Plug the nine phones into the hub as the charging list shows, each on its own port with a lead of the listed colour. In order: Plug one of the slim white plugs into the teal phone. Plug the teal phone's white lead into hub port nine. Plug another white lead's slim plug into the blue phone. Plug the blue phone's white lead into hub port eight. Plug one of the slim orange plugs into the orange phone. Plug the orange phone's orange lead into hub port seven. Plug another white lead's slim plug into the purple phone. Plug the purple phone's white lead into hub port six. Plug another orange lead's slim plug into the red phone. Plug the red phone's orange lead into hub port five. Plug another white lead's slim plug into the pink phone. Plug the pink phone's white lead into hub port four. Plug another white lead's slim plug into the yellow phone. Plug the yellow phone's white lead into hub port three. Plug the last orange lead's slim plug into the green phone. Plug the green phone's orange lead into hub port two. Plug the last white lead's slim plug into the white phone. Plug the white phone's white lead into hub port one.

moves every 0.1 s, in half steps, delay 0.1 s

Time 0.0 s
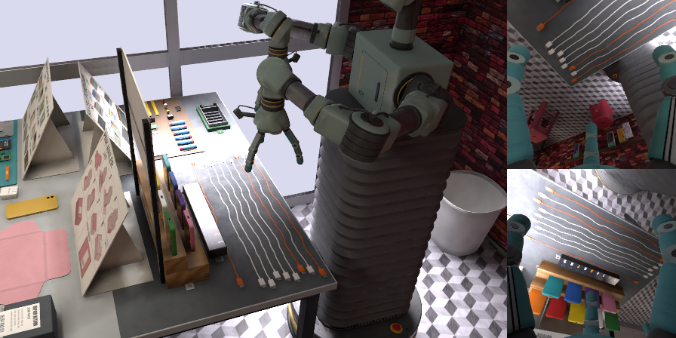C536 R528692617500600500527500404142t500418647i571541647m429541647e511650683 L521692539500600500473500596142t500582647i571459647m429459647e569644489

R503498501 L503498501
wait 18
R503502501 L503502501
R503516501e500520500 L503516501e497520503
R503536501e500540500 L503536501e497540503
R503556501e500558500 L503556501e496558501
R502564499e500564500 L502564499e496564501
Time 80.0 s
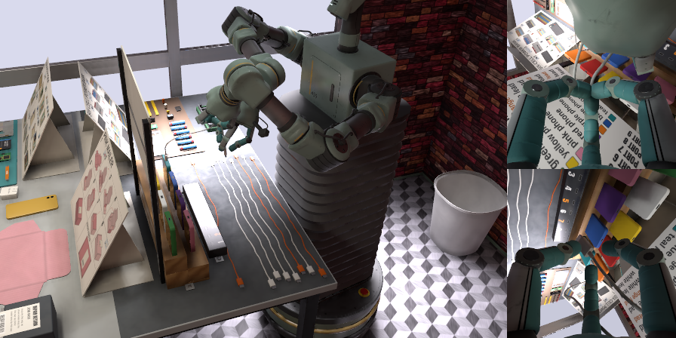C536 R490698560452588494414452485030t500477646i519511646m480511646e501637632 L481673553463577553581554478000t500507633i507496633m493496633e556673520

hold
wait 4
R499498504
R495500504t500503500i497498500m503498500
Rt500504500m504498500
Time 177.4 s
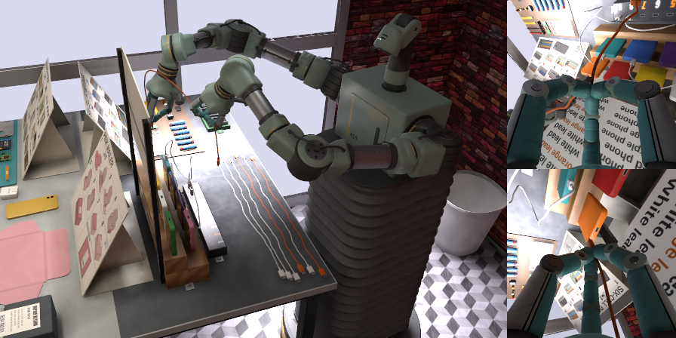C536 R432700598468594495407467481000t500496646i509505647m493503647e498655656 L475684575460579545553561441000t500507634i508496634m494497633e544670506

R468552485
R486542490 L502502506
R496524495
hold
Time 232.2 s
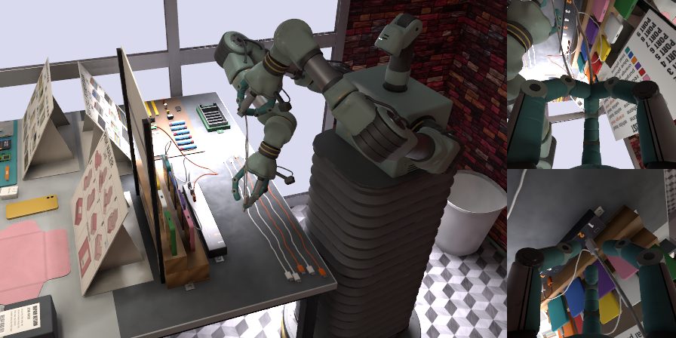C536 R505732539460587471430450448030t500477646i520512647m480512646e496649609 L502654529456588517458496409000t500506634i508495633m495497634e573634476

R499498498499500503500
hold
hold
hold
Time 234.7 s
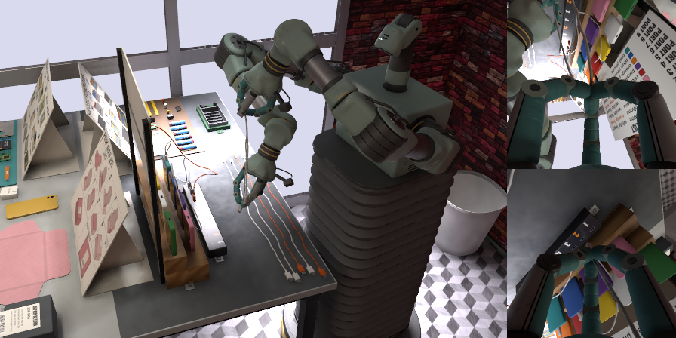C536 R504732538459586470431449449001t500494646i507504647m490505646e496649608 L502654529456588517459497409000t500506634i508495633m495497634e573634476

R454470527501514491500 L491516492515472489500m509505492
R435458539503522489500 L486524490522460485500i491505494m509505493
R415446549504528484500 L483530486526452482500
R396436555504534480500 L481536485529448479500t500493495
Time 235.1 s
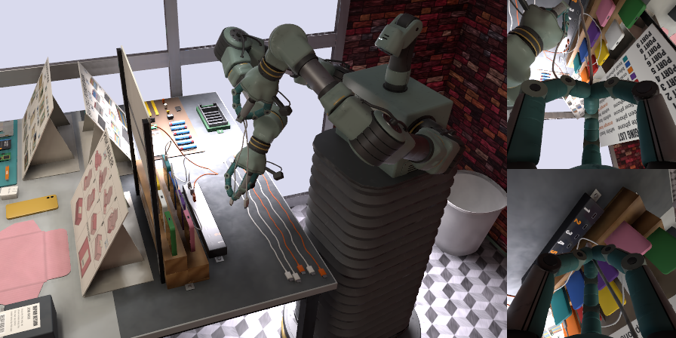C536 R496728542460588475424453454001t500494645i507503646m490505646e495647615 L501657527459589518474507404000t500506634i508495633m495497634e572636476

R384428552506540477500 L480536483530444476500m508505493
R377426530506540477500 L480536481532444475500
R377430502504538478500 L480538481533442477500i492505494
R390454475503532482500 L481538479533444477500
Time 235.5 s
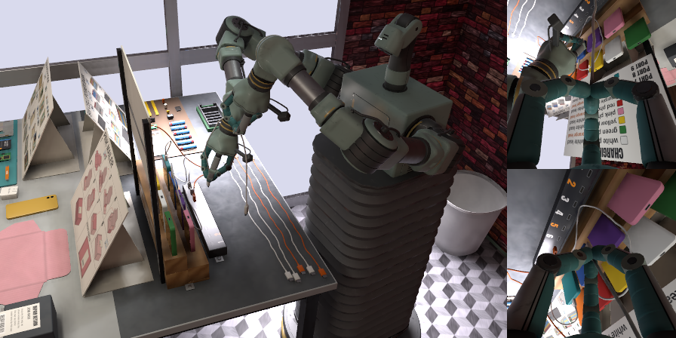C536 R478717550467593485412464471001t500494645i507503646m490505646e496642626 L497663525465591522505525403000t500506634i508495633m495497634e569641476

R405482458502526487500 L481538479531444478500
R427518462 L481538481531444478500
R447544470501508496500 L482536483531444478500
R469548487t500504498i492496496m507497497 L485534486529448479500
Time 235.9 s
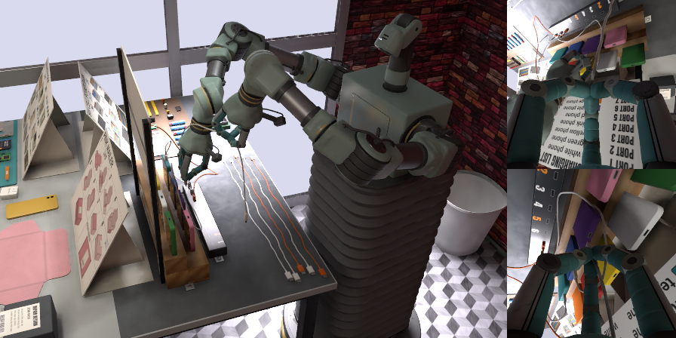C536 R462717544473596490406472483001t500494645i507503646m490505646e495646617 L493670521469591528542540418000t500506634i508495633m495497634e566649474

R484540495t500505498i491495495 L486528488526456482500
R496522499m507497496 L491520490519468486500
L496512493512478492500
L499506496507488496500
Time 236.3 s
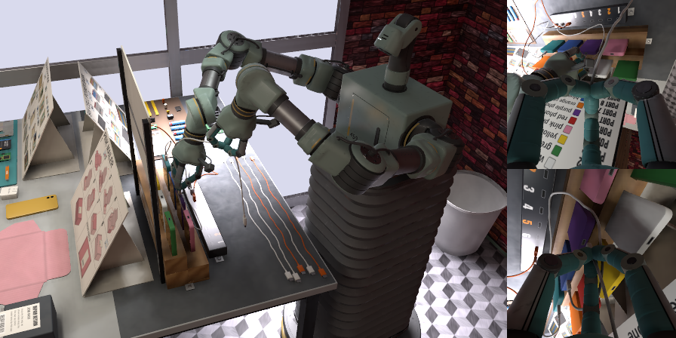C536 R459722543473596490405472483000t500495646i507503646m490505646e494650616 L491674520471590532560544433000t500506634i508496633m495497634e565653474

hold
R503498501
hold
hold
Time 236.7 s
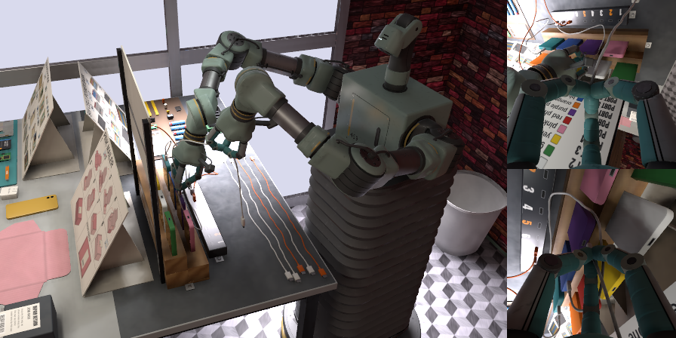C536 R459722543473596490406472483000t500495646i507503646m490505646e494650616 L491675520471590533563544436000t500506634i508496633m495497634e564655473

hold
hold
hold
L505498503
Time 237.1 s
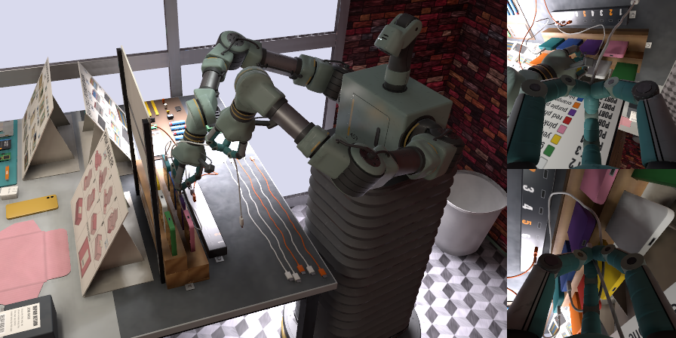C536 R459722543473596490406472483000t500495646i507503646m490505646e494650616 L491675520471590533563544436000t500506634i508496633m495497634e564655473

hold
hold
L503498501500498500500
hold
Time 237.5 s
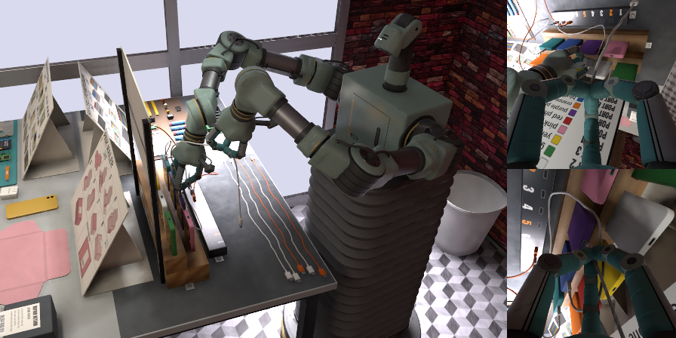C536 R459722543473596490406472483000t500495646i507503646m490505646e494650616 L491675520471590533563544436000t500506634i508496633m495497634e564655473

hold
hold
hold
hold
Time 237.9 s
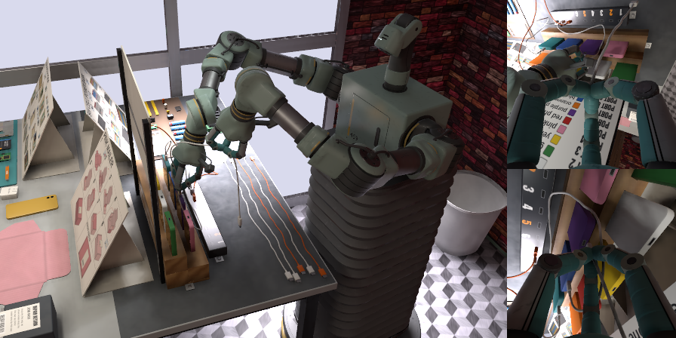C536 R459722543473596490406472483000t500495646i507503646m490505646e494650616 L491675520471590533563544437000t500506634i508496633m495497634e564655473

hold
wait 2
R501500504501508496500
R500502506500512494500
R500504506500512494500
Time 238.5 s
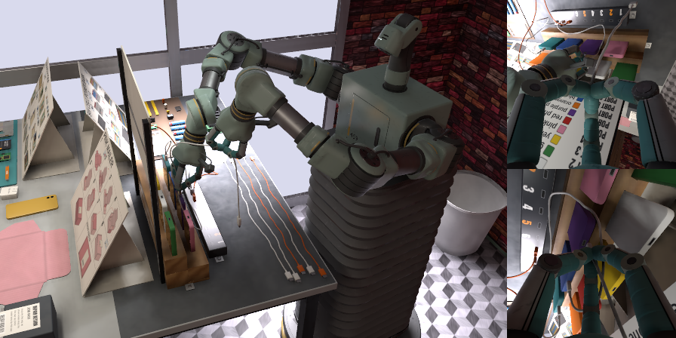C536 R459722543474596491405473485000t500495646i507503646m490505646e494650615 L491675520471590533563544437000t500506634i508496633m495497634e564655473

R501504504501508496500
R503506503
R503508503
R503508501
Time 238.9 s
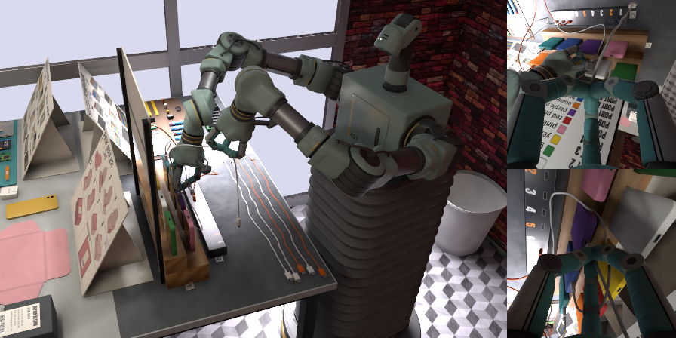C536 R459723544476597492404475489000t500495646i507503646m490505646e494650615 L491675520471590533563544437000t500506634i508496633m495497634e564655473

R503508501
Rt500505497i490495494m508496496
Rm509495496 L502498499
Rt500505497
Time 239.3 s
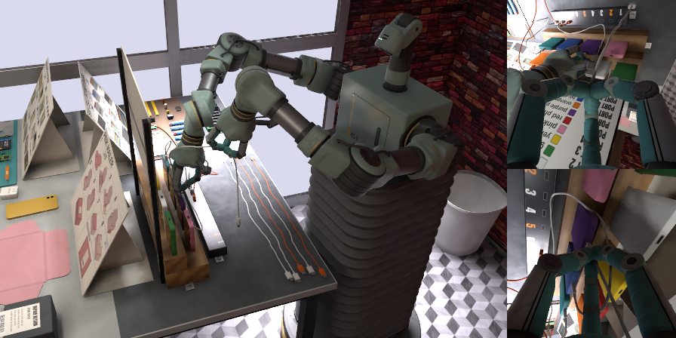C536 R459724544476597492404475489000t500495645i507503646m490506646e494651615 L491675520470590533563544437000t500506634i508496633m495497634e564655473

hold
hold
R505510503
R507516502
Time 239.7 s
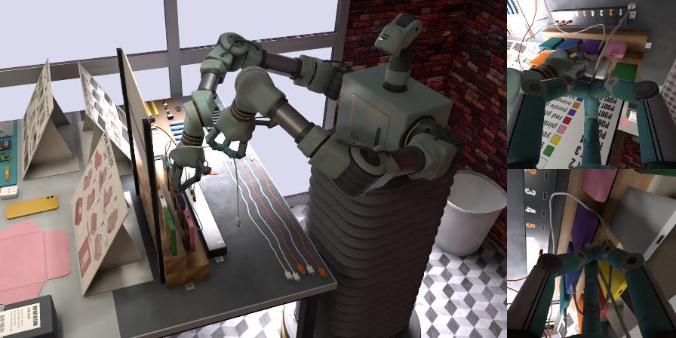C536 R459724544476597492404475489000t500495645i507503646m490506646e494651615 L491675520470590533563544437000t500506634i508496633m495497634e564655473

R508520504
R509524503
R508526504
R508526504
